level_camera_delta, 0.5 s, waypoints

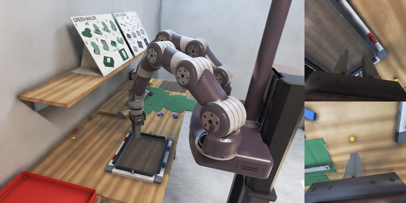R -66 605 1113, -1 100 1, -25 0 -97, 0. L -58 612 872, 1 100 -1, -38 1 92, 37. Base. Camera 681, 2 44 90, 100 -4 0

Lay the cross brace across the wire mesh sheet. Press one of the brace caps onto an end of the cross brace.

R500501502500500500500 L501500502500500500500 B519362501
